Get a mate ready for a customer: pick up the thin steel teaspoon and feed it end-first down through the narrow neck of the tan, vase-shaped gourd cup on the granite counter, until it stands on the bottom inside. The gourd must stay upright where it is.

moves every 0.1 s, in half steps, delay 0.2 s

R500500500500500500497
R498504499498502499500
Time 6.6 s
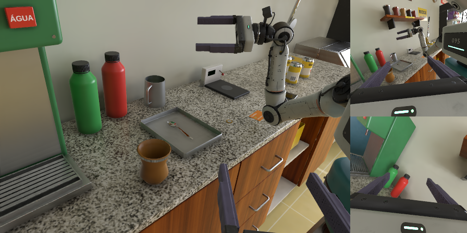C530 R519546464401507510506458591128e602615461 L539569325506507600600502494128e580624247

R494508499497504498488
R487518495491510495500
R480528491487516490488
R479538485484520488500
R481550482482524487486
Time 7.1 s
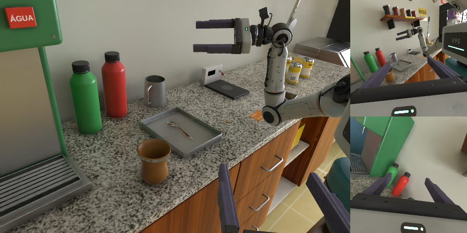C530 R517549464402511515510463592106e602615461 L539569325506507600600502494128e580624247

R484558479480526486500
R489562475478526487484e487486506
R494568471478526487500e499476518
R498574471479526485486e499468522
R505576468480524486500e495466520
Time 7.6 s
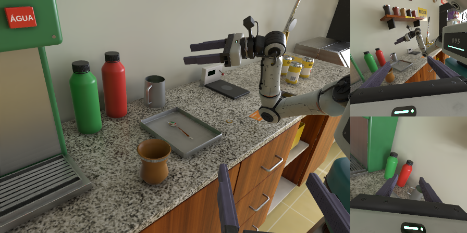C530 R513565458410527534529478593074e598612461 L539569325506507600600502494128e580624247

R508580467479524485487e488468516
R510586467479526485500e481470509
R515590467479526485492e477478503
R515590467478524487500e482466510
R515588470478522487500e488434528
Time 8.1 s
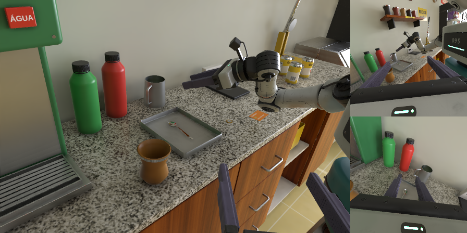C530 R515587449426546549550490586040e596604466 L539569325506507600600502494128e580624247

R518590478480522486497e488428525
R521596484479524485500e488454512
R518592490480522486500e493480505
R512576495483516490500e497488501
R507556500488512493500e501488505
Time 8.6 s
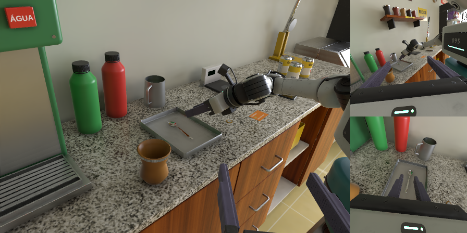C530 R519612443444563554568498573036e592591470 L539569325506507600600502494128e580624247

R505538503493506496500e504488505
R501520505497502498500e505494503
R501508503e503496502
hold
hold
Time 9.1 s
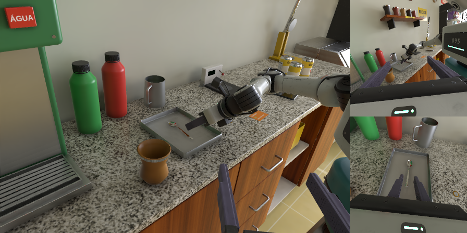C530 R521623444451570553574500568036e592588471 L539569325506507600600502494128e580624247

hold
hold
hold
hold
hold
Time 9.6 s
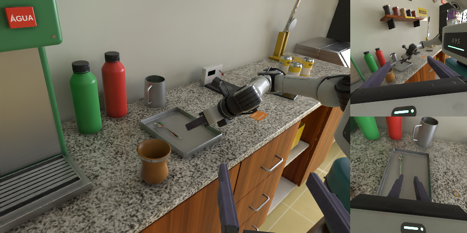C530 R521623444451570553574500568036e592588471 L539569325506507600600502494128e580624247

hold
R489500498500500500492
R476502498e483494493
R455504497500496500500e478480494
R439508497502492501500e475478492
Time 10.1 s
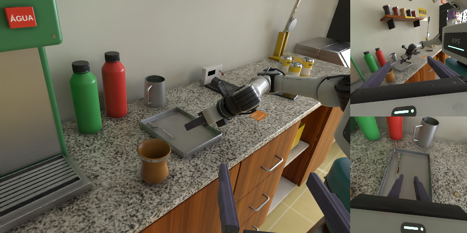C530 R519623443451570553573500568036e592588471 L540569325506507600600502494128e580624247

R438516499502488501500e484488495
R445524503501486503500
R458530508501488503500
R473534510
R482532510
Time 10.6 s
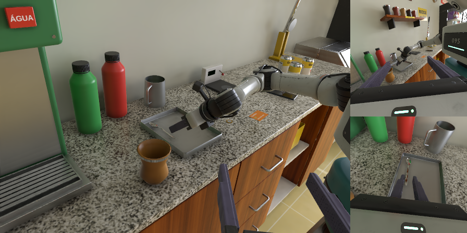C530 R504628443446569549568500574028e587585469 L539569325506507600600502494128e580624247

R489526507
R494516506
R496510502
hold
hold
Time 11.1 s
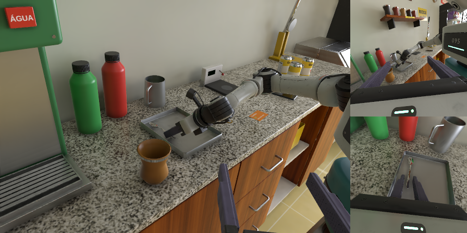C530 R500634446445568549566500575028e587587469 L539569325506507600600502494128e580624247

hold
R500500500500500500472
hold
hold
hold
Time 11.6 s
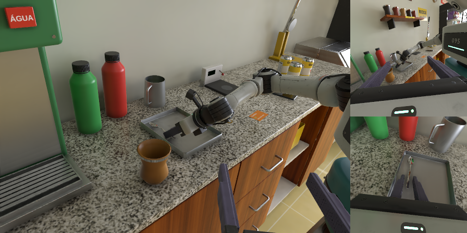C530 R500635446445568549566500575028e587587469 L539569325506507600600502494128e580624247

hold
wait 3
R500488500
R501472498499500502500
R501450498495500504500
R500430496491502507500
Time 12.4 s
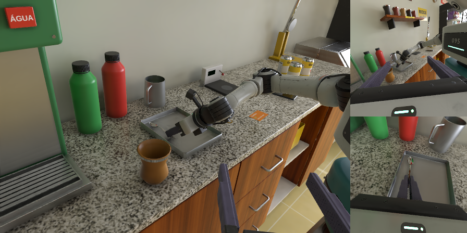C530 R500634446445568549566500575007e587587469 L539569325506507600600502494128e580624247

R501420491483504513500
R501422487475506518500
R501430487471508518500
R500436484471508518500
R499442481469506517500
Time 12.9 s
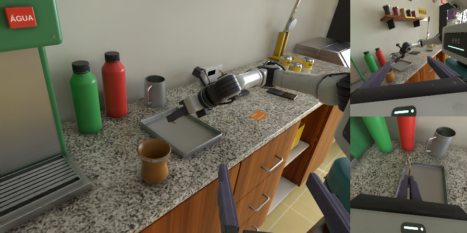C530 R501616444440568541567516572007e590582472 L539569325506507600600502494128e580624247

R500446477469506514500e515480511
R499448474467508513500
R498452471468508511500
R499456469468506511500
R500458468467506509500
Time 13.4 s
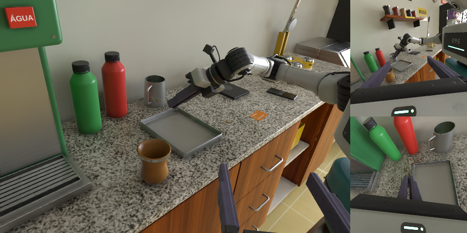C530 R501599438432569525568546558007e594577474 L539569325506507600600502494128e580624247

R500462465466508506500
R498466460465508505500
R499468458464506502500
R499470458465506500500
R498476455465508500500
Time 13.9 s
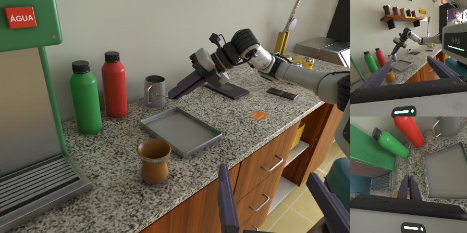C530 R500588428428569508567566534007e593576474 L539569325506507600600502494128e580624247

R499480451466508499500
R498480448467506497500
R498482448466506494500
R499488446466508491500
R498492443467508490500
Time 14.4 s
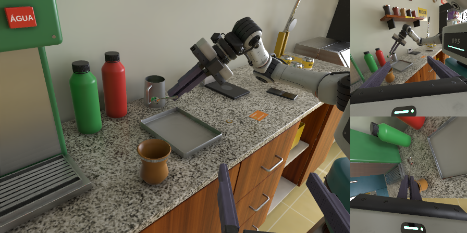C530 R500582415429569489569572506007e587577471 L539569325506507600600502494128e580624247

R498494443467508490500e477504484
R499496442468506488500
R499500439469506486500
R499504439470508485500
R500506440472508484500
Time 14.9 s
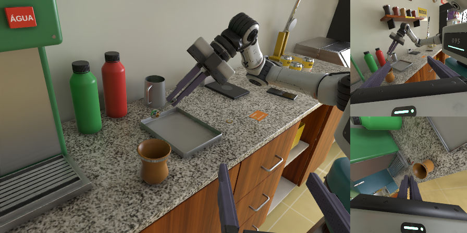C530 R500579400435570472576562479007e580578466 L539569325506507600600502494128e580624247

R501506447476506486500
R500506461483504490500
R500504477490502494500
R501502491495502497500
hold
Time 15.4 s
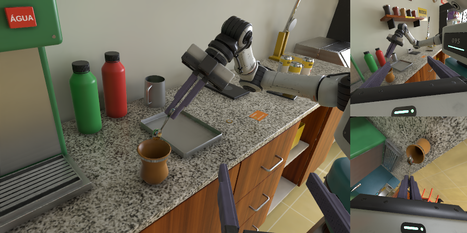C530 R500581385442570459581544461007e573581460 L539569325506507600600502494128e580624247

R500500500
hold
R500500500501500498500
R497502501498500496500
R494506503494502494500
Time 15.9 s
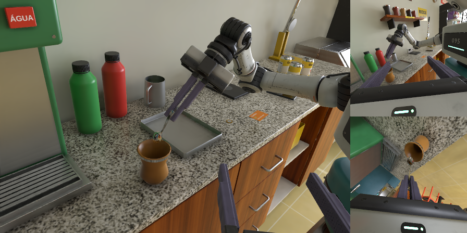C530 R500581383443570458581542459007e572582459 L539569325506507600600502494128e580624247

R489514507489504487500
R484522511485506482500
R479532513481506477500
R477538516477508475500
R475544518477510475500
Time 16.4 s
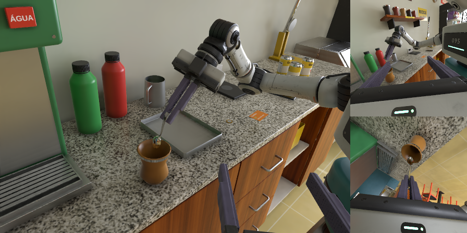C530 R497585385450572452584528453007e572583459 L539569325506507600600502494128e580624247

R477550519479508476500
R481556517482506480500
R486560512486506485500
R491554507493504491500
R496546502
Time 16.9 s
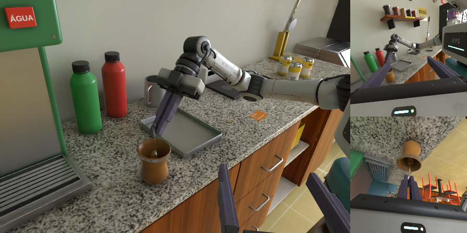C530 R491599390462571441583498445007e573589458 L539569325506507600600502494128e580624247

R500538500
R502530501
R500520500
R500514500
R500506500
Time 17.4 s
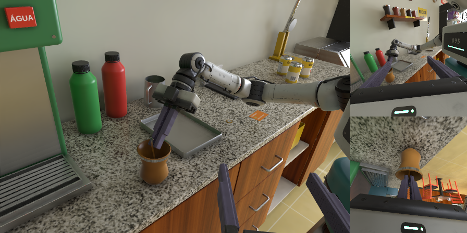C530 R490610391463571440583496444007e576595458 L539569325506507600600502494128e580624247

hold
hold
R500500500500500500517
hold
hold
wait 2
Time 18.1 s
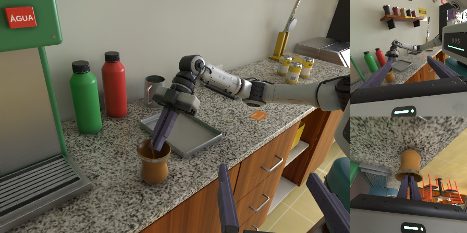C530 R490611390463571440583496444015e577595458 L539569325506507600600502494128e580624247

hold
R501496503
R503488506
R508476514
R516462523
